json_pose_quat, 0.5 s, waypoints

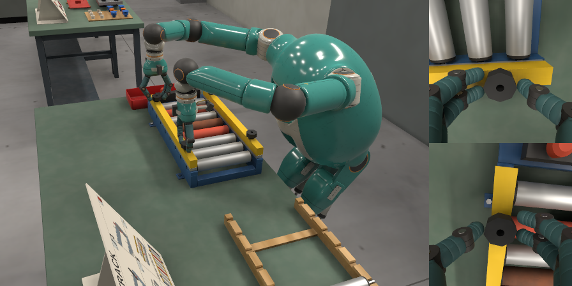R 560 -214 119, 0 0 -100, -99 -14 0, 36, tips 0 -27 145, 12 26 146, -12 25 146. L 565 147 119, 0 1 -100, 11 99 1, 37, tips 0 28 145, 12 -26 146, -12 -26 146. Base. Camera 927 1214 796, -34 -79 -51, -93 37 3
{"right": {"position": [0.560, -0.214, 0.119], "rotation": [0.001, -0.756, 0.654, 0.002], "gripper": 0.036, "thumb": [0.000, -0.027, 0.145], "index": [0.012, 0.026, 0.146], "middle": [-0.012, 0.025, 0.146]}, "left": {"position": [0.565, 0.147, 0.119], "rotation": [0.002, -0.056, -0.998, -0.003], "gripper": 0.037, "thumb": [0.000, 0.028, 0.145], "index": [0.012, -0.026, 0.146], "middle": [-0.012, -0.026, 0.146]}, "base": [0.000, 0.000, 0.000]}

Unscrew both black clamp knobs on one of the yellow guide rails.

{"right": {"position": [0.560, -0.215, 0.119], "rotation": [-0.002, -0.334, 0.942, -0.001], "gripper": 0.042, "thumb": [0.000, -0.031, 0.145], "index": [0.012, 0.028, 0.147], "middle": [-0.012, 0.028, 0.147]}, "left": {"rotation": [0.004, -0.543, -0.840, 0.000], "gripper": 0.041, "thumb": [0.000, 0.030, 0.145], "index": [0.012, -0.029, 0.147], "middle": [-0.012, -0.029, 0.147]}, "base": [0.000, -0.001, 0.001]}
